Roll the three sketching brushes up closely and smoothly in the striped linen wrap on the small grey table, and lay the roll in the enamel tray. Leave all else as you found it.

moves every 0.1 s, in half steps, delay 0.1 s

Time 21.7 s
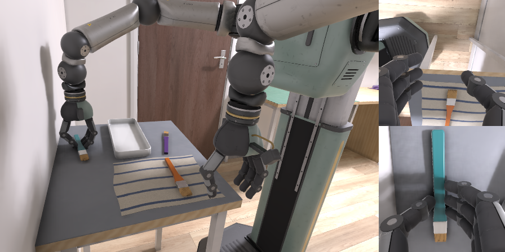C521 R415589423501600501581498558011t500482645i523512647m500511647r477511647e460481469 L525569347500600500407500463056t500538645i523464647m500464647r477464647e571467297

R565442486500504500500
R585462478500504500500
R596484472500506500500
R600496471500506500500
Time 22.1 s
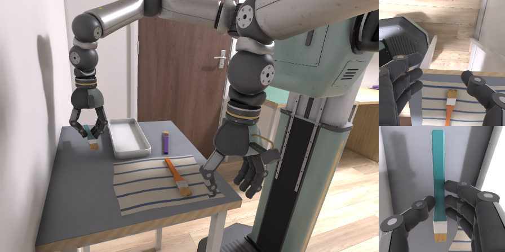C521 R427578420501600501583499556011t500482645i523512647m500511647r477511647e461474477 L525569347500600500407500463056t500538645i523464647m500464647r477464647e571467297

R602498471500504500500
R602498473500504500500
R602498473499504498500
R600498471499504498500
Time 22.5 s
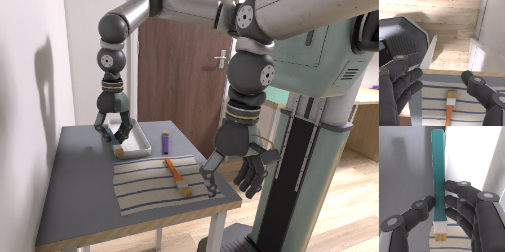C521 R448578413500600501585499552011t500482645i523512647m500511647r477511647e461474478 L525569347500600500407500463056t500538645i523464647m500464647r477464647e571467297

R600498471500506500500
R598498472500506500500
R600500471500504500500
R600500471500504500500
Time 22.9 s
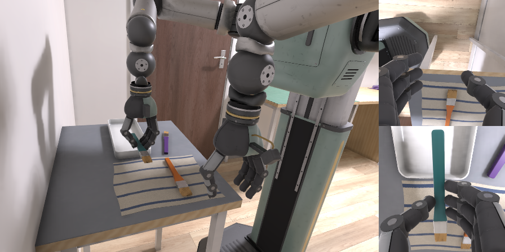C521 R470578406500600500587500549011t500482645i523512647m500511647r477511647e461476472 L525569347500600500407500463056t500538645i523464647m500464647r477464647e571467297

R600498471499504498500
R599500474499504498500e506504437
R592504474498506501500
R579512478498506501500
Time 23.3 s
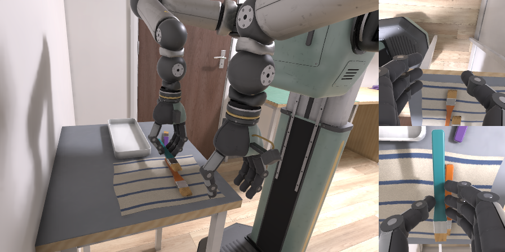C521 R491578400500600500589500546011t500482645i523512647m500511647r477511647e461477459 L525569347500600500407500463056t500538645i523464647m500464647r477464647e570467297

R557520487
R529514493499502498500
R510504499
hold
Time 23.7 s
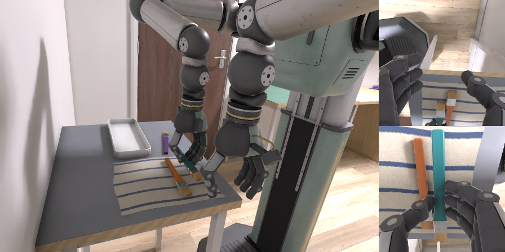C521 R504581396500600500590500544011t500482645i523512647m500511647r477511647e463481449 L525569347500600500407500463056t500538645i523464647m500464647r477464647e570467297

hold
hold
hold
R499500503
hold
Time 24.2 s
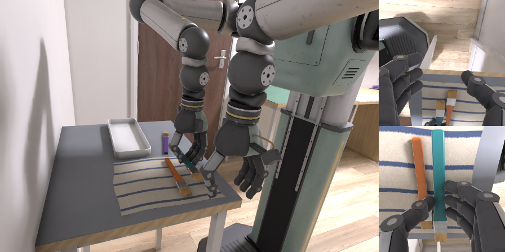C521 R504581396501600499590500544011t500482645i523512647m500511647r477511647e463481449 L525569347500600500407500463056t500538645i523464647m500464647r477464647e570467297

hold
R501498502501500502500
hold
hold
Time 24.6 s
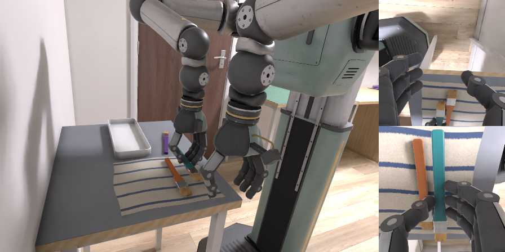C521 R503581396500600500590500544011t500482645i523512647m500511647r477511647e463481449 L525569347500600500407500463056t500538645i523464647m500464647r477464647e570467297

R487502493
R473508487
R469514487
R474518489
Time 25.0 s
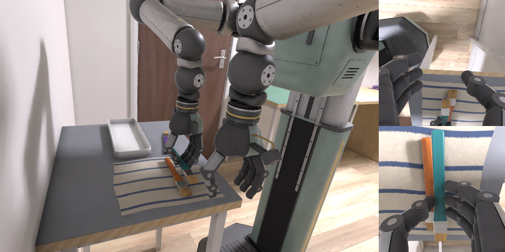C521 R499583394500600500590500544011t500482645i523512647m500511647r477511647e463481449 L525569347500600500407500463056t500538645i523464647m500464647r477464647e570467297

R483518493
R495516497t500508498i500496499m500496499r500494498
Rt500503499i500499499m500499499r500498499
Rt500499500i500501500m500501500r500501500
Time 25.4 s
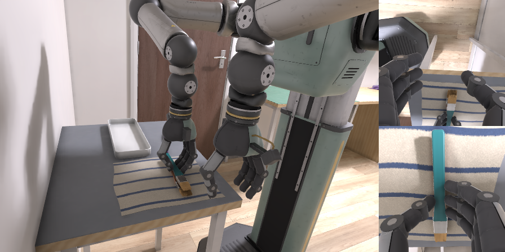C521 R496587393500600500590500544012t500481645i523512647m500511647r477511647e463483450 L525569347500600500407500463056t500538645i523464647m500464647r477464647e570467297

R501496502
Ri500501500m500501500r500501500
Rt500499500i500501500m500501500r500501500
Rt500497500i500503500m500503500r500503500
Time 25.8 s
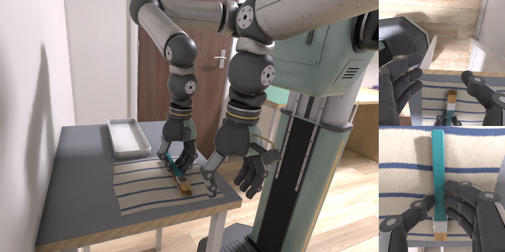C521 R496586393500600500590500544015t500480645i523514647m500513647r477513648e463484450 L525569347500600500407500463056t500538645i523464647m500464647r477464647e570467297

Rt500493500i500508500m500509500r500508500
Ri500509500m500510500r500510500
R501490502500502500500t500496499r500508499
R500470506500506500500t500500499r500504499
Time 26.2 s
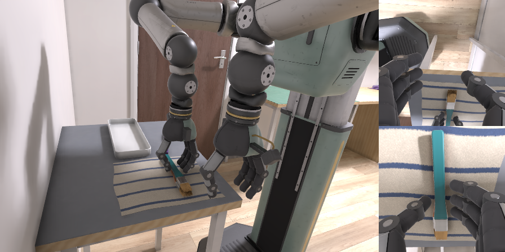C521 R496586393500600500590500543029t500474645i523521647m500521647r477521647e463483450 L525569347500600500407500463056t500538645i523464647m500464647r477464647e570467297

R498456520500510500500
R490456549500514500500t500501500e491468551
R483468574499514498500t500498500i500503500m500503500r500503500e490460574
R479482588499514498500t500495500i500506499m500506500r500506500
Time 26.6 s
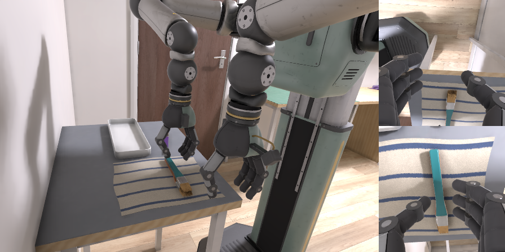C521 R495578400500600500593500536031t500475645i523523647m500523647r477523647e462478456 L525569347500600500407500463056t500538645i523464647m500464647r477464647e571467297

R478494591500514500500
R478500593502512499500t500496500i500503500
R478500591502512499500
R478500591500514500500
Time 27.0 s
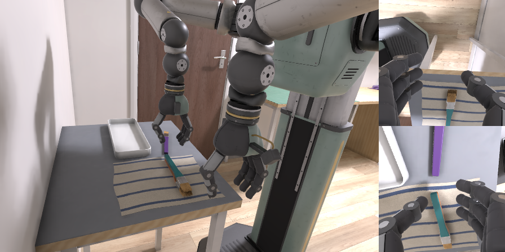C521 R490577420501600500596499527041t500470645i523529647m500529647r477529647e461476477 L525569347500600500407500463056t500538645i523464647m500464647r477464647e570467297

R479502588500514500500
R479506588502512499500
R483516574502512499500e527510586
R489530547500514500500e518514545
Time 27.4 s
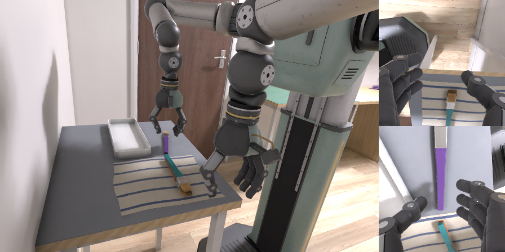C521 R485578439501600500599499517042t500469645i523529647m500529647r477529647e465478501 L525569347500600500407500463056t500538645i523464647m500464647r477464647e571467297

R494532523500512500500
R500518506
hold
hold
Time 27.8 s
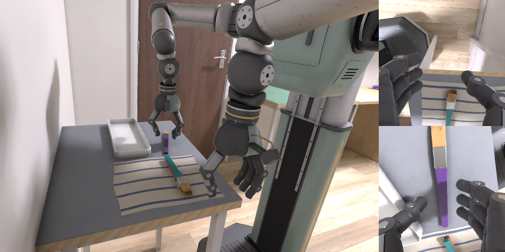C521 R484584444502600499599498510042t500469645i523529647m500529647r477529647e468480508 L525569347500600500407500463056t500538645i523464647m500464647r477464647e571467297

hold
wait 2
R502498499
R503498497
hold
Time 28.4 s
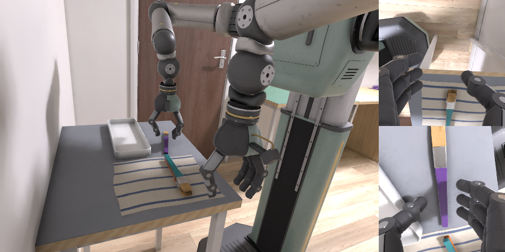C521 R484583443502600500599499510042t500469645i523529647m500529647r477529647e468480508 L525569347500600500407500463056t500538645i523464647m500464647r477464647e570467297

hold
R503498501
Rt500501500i500499500m500499500r500499500
R503508503t500504500i500496500m500495500r500496500
R503520503t500503500i500498500m500498500r500498500
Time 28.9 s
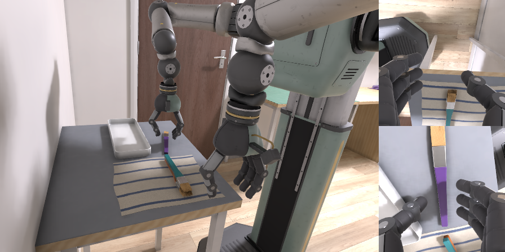C521 R484584443501600499599499510041t500470645i523528647m500529647r477528647e468480508 L525569347500600500407500463056t500538645i523464647m500464647r477464647e570467297

R503526503t500501500
R503524501t500502500i500498500m500498500r500498500
R503516501t500503499
R503510501t500501500i500499500m500499500r500499500
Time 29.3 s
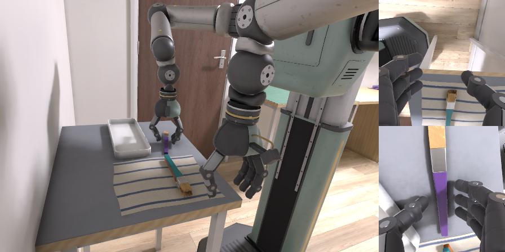C521 R484589444502600500599498510035t500472645i523526647m500526647r477526647e468483507 L525569347500600500407500463056t500538645i523464647m500464647r477464647e570467297

R502506499t500501500i500499500m500499500r500499500
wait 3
R502500499
R502504499
R502498499
hold
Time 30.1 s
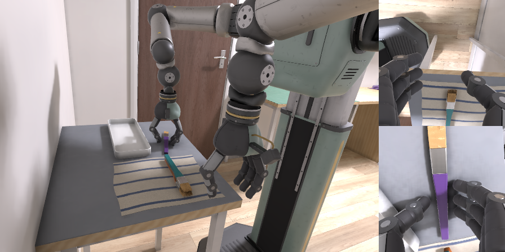C521 R484590444501600500599499510033t500474644i523524647m500524647r477524646e467484507 L525569347500600500407500463056t500538645i523464647m500464647r477464647e570467297

hold
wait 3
R503500503i500499500m500499500
R503502503t500503500i500496500m500496500r500496500
Rt500504500i500495500m500495500r500495500
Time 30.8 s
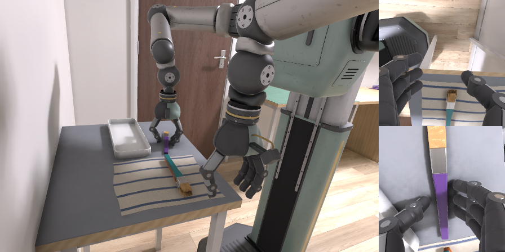C521 R484590444501600500599499510033t500474645i523524647m500524647r477524646e468484507 L525569347500600500407500463056t500538645i523464647m500464647r477464647e570467297

R503502501i500495500m500495500r500495500
Rt500504500i500495500m500495500r500495500
Rt500504500i500495500m500495500r500495500
Rt500504500i500495500m500495500r500495500
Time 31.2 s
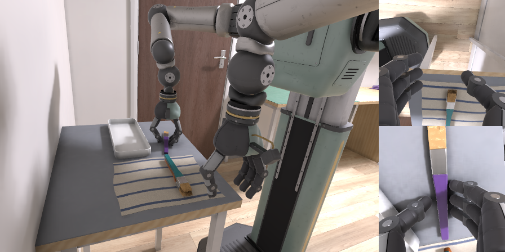C521 R484590444501600500599499510024t500477645i523519647m500518647r477519647e468484507 L525569347500600500407500463056t500538645i523464647m500464647r477464647e570467297

Rt500504500i500495500m500495500r500495500
Rt500504500i500495500m500495500r500495500
Rt500504500i500495500m500495500r500495500
Rt500504500i500495500m500495500r500495500
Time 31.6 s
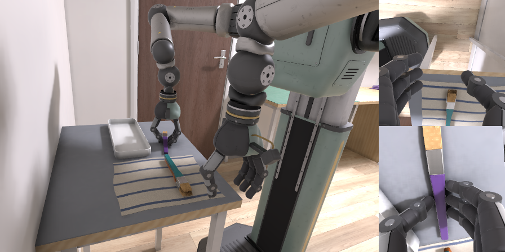C521 R484590444501600500599499510015t500480645i523514647m500513647r477513647e468484507 L525569347500600500407500463056t500538645i523464647m500464647r477464647e570467297

Rt500499500i500499500m500499500r500499500
Rt500504499i500499499m500498499r500499499
Rt500508497i500497498m500497498r500497498
Rt500510497i500496498m500495498r500496498
hold
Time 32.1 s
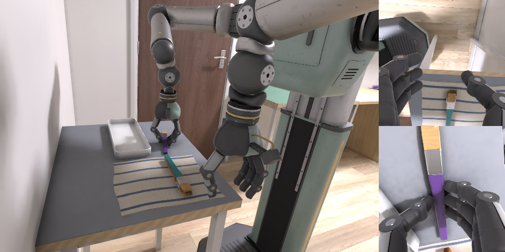C521 R484590444501600500599499510013t500480645i523512646m500511647r477511647e468484507 L525569347500600500407500463056t500538645i523464647m500464647r477464647e570467297

hold
R507480502500496500500
R510458499500492500500
R514440479500490500500t500509497i500496499r500496499
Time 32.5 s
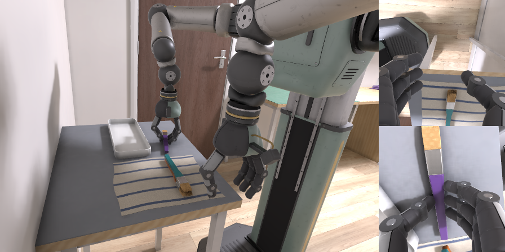C521 R485588444501600499599499512012t500481645i523511646m500511647r477511646e468484508 L525569347500600500407500463056t500538645i523464647m500464647r477464647e570467297

R524436455502490499500
R531456430502490499500
R536480413500490500500e470480384
R538494407500490500500
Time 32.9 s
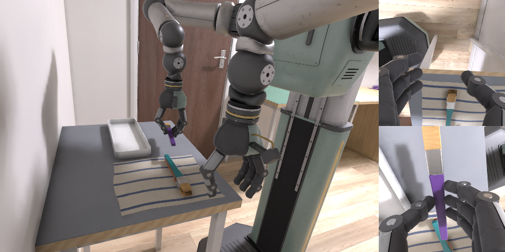C521 R490577433501600500598499520012t500481645i523512647m500511647r477511647e464478498 L525569347500600500407500463056t500538645i523464647m500464647r477464647e570467297

R538498407501490502500
R539500408500490500500
R539500408498490501500
R537500409498490501500e511498392
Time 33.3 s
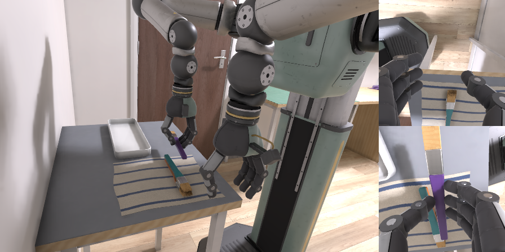C521 R497577412501600501596499527012t500482645i523512647m500511647r477511647e460477471 L525569347500600500407500463056t500538645i523464647m500464647r477464647e570467297

R536502413500490500500
R530508428500490500500
R521514447498490501500
R511510474498494501500
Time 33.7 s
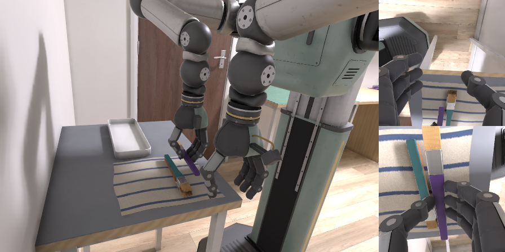C521 R504579394500600501594499534012t500482645i523512647m500511647r477511647e464477449 L525569347500600500407500463056t500538645i523464647m500464647r477464647e570467297

hold
hold
hold
hold
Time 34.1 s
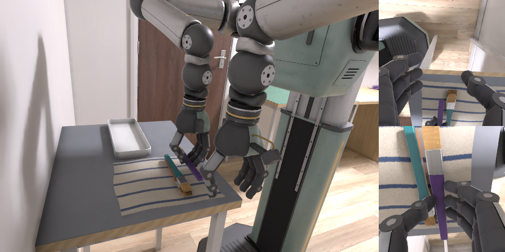C521 R505580392500600500593500536012t500482645i523512647m500511647r477511647e465478445 L525569347500600500407500463056t500538645i523464647m500464647r477464647e570467297

hold
hold
R499498504
hold
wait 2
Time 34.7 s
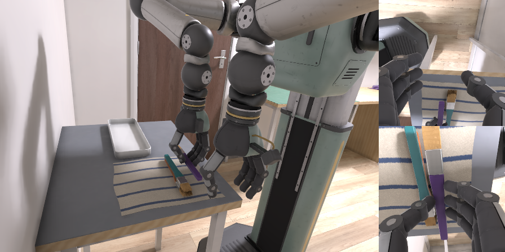C521 R504580393500600500593500536012t500482645i523512647m500511647r477511647e464478446 L525569347500600500407500463056t500538645i523464647m500464647r477464647e570467297

R487504493
R473508487
R469514489
R474518491
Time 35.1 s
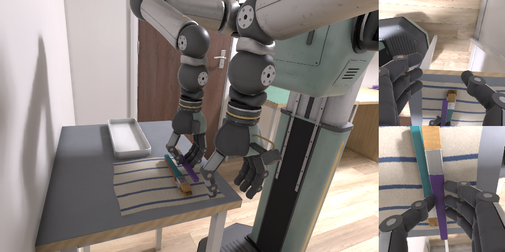C521 R502581391500600500593500536012t500482645i523512647m500511647r477511647e464479446 L525569347500600500407500463056t500538645i523464647m500464647r477464647e570467297

R486520494
R495516497t500506498m500496499
Rt500502499i500499499m500499499r500499499
Rt500499500i500501500m500501500r500501500
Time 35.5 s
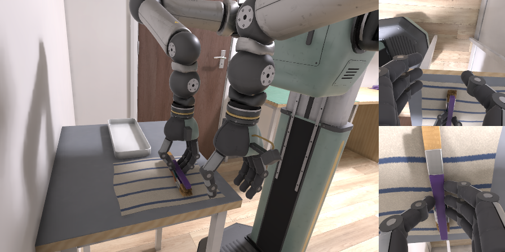C521 R498585390500600500593499536012t500481645i523512647m500511647r477511647e464481446 L525569347500600500407500463056t500538645i523464647m500464647r477464647e570467297

hold
Rt500499500i500501500m500501500r500501500
Rt500499500i500501500m500501500r500501500
Rt500497500i500503500m500503500r500503500
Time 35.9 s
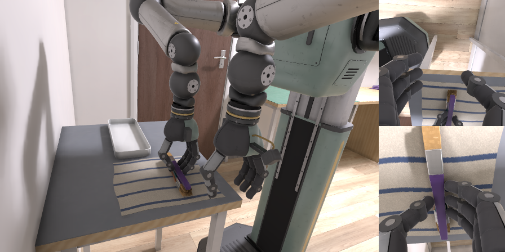C521 R498585390500600500593500536015t500480645i523513647m500512647r477512647e464482446 L525569347500600500407500463056t500538645i523464647m500464647r477464647e570467297

Rt500493500i500508500m500508500r500509500
Rt500494500i500509500m500510500r500510500
Rt500496500
Rt500499500
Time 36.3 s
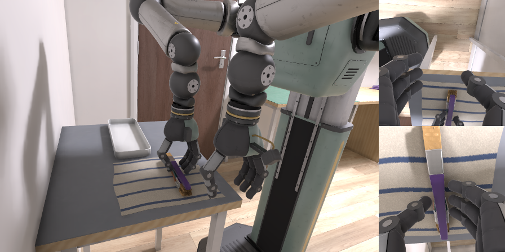C521 R498585390500600500593500536026t500475645i523519647m500519647r477519647e464482446 L525569347500600500407500463056t500538645i523464647m500464647r477464647e570467297

R501494502500498500500t500499500i500503500m500503500r500503500 L495502504500498500500
R501482502501490497500t500496500i500506500m500506500r500505500 L476510510501492497500
R496470499503484495500t500493500i500509500m500508500r500508500 L453520517503486495500
R483466493502484493500t500490500i500510500m500510500r500510500 L432528523504482492500
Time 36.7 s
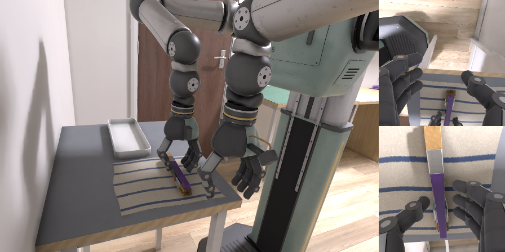C521 R498583390501600501592499539034t500473645i523524647m500525647r477525647e464480446 L523570347501600501408501461056t500538645i523464647m500464647r477464647e568468298

R473472487502484493500i500509500m500509500r500509500 L426532525502482493500
R471484488505482494500 L436526522503484495500
R476494489503484495500t500497500i500503500 L453518517503484495500
R487498493501492497500 L478508509
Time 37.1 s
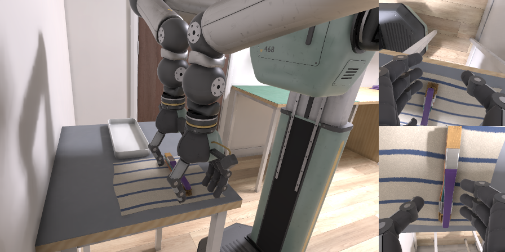C521 R493578388506600504586493550053t500464645i523535647m500535647r477535647e464476447 L508576352506600504414507450056t500538645i523464647m500464647r477464647e555474306

hold
hold
R503498501500500500500
hold
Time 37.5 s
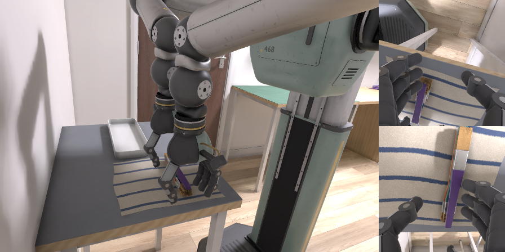C521 R491578387507600504584492553055t500463645i523536647m500536647r477536647e464476447 L505578353507600504416508446056t500538645i523464647m500464647r477464647e552475308

B498500498
B489502490
B473505478
B459507467
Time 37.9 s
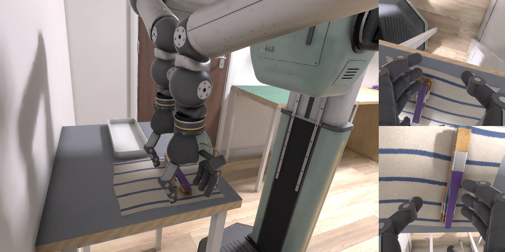C521 R491578388507600505585491552055t500463645i523536647m500536647r477536647e466476449 L505578355507600505416509447056t500538645i523464647m500464647r477464647e553475309

B450509460
B449509458
B454509462
L496504495 B467506473
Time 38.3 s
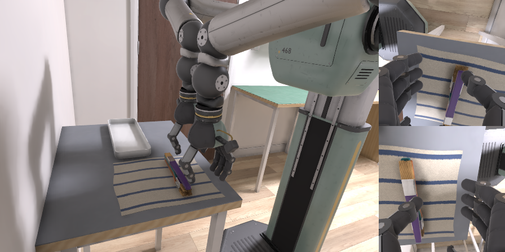C521 R507577408507600503590492543055t500463645i523536647m500536647r477536647e488476471 L517577373507600503410508457056t500538645i523464647m500464647r477464647e558475322

R494504494 B483503485
hold
hold
hold
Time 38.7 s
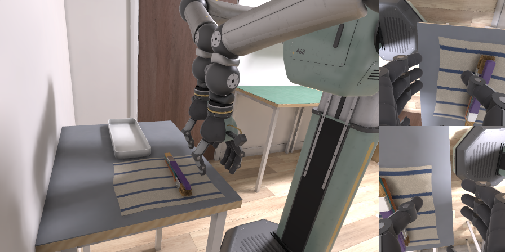C521 R515577416507600503592492538055t500463645i523536647m500536647r477536647e499476479 L523577380507600503408508462056t500538645i523464647m500464647r477464647e561475328

hold
hold
hold
hold
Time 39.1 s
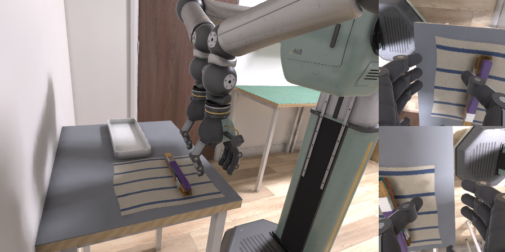C521 R514578416508600503592492538055t500463645i523536647m500536647r477536647e498476479 L522578380508600503408508462056t500538645i523464647m500464647r477464647e561475327

hold
hold
R500500500 L503500501
R494508500 L503510501
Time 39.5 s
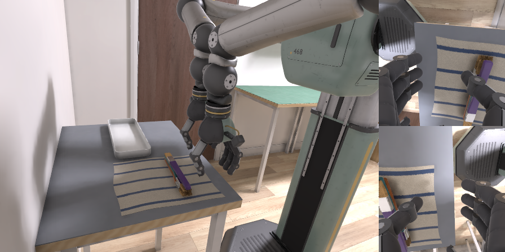C521 R514578416508600503592492538055t500463645i523536647m500536647r477536647e498476479 L522578380508600503408508462056t500538645i523464647m500464647r477464647e561475327

R482520497 L502522499
R477532494 L502530499
R477538494 L502534499
R484538496 L502532499
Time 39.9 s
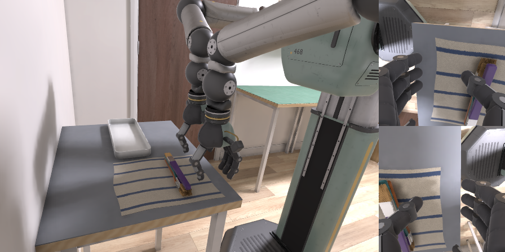C521 R510582415508600503592492538055t500463645i523536647m500536647r477536647e498479478 L522582380508600503408508462056t500538645i523464647m500464647r477464647e560478328

R493532498 L502524499
R500524500 L503516501
R503514501 L503508501
R503506501
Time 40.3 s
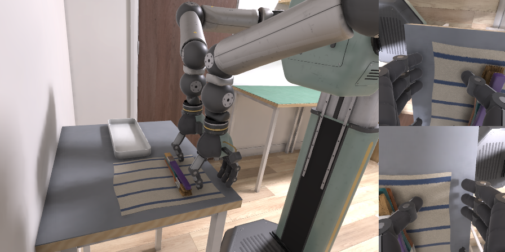C521 R508589414508600503592492538055t500463645i523536647m500536647r477536647e498483477 L522588380508600503408508462056t500538645i523464647m500464647r477464647e560482328

hold
hold
L500500500
L503502501
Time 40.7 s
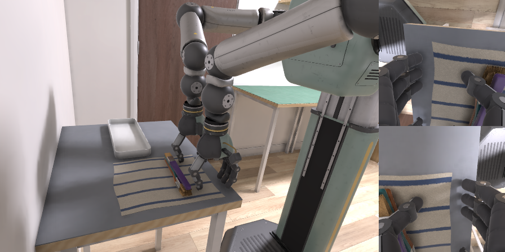C521 R508590414507600503592493538055t500463645i523536647m500536647r477536647e498484477 L522588380507600503408508462056t500538645i523464647m500464647r477464647e559482328

Rt500498501 L503504501
R503502503 L503504501
hold
hold
hold
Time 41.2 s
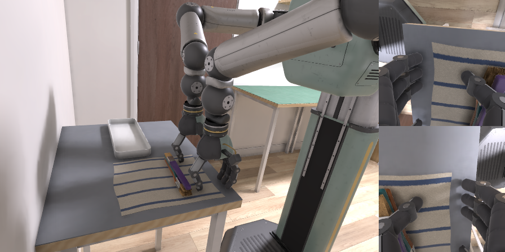C521 R508589414507600503592493538055t500463645i523536647m500536647r477536647e498483477 L522589380507600503408508462056t500537645i523464647m500464647r477464647e559482328

R513504507 L512502505
R523504512t500498500 L524504509
R530504516 L531504513
R533504517 L534504515
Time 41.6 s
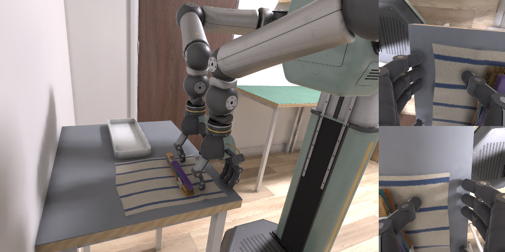C521 R510590415506600503592493538058t500460645i523536647m500536647r477536647e498484477 L525589381507600503408507462056t500538645i523464647m500464647r477464647e560483328

R532502515t500501500 L533504513
R529504514500500500500t500502500 L533504513500500500500
R527508513493500513500t500503500 L531508511495500512500
R527514513489500524500 L528514510491500526500
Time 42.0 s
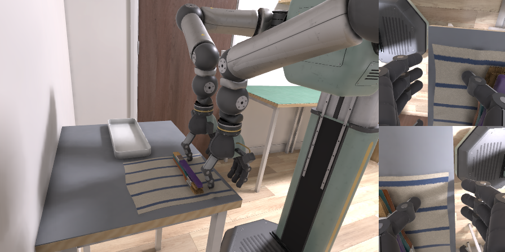C521 R516590418504600502592495538058t500460645i523536647m500536647r477536647e498484479 L531590384504600502408505462057t500538645i523464647m500464647r477464647e561483326

R525514513484500528500t500503500 L526516511491500532500
R524516511482500529500t500504500 L526516511492498534500t500498500
R519516509480502529500 L521516508492498534500e495514510
R519514509480502529500t500504500 L517516507490498535500e485522519
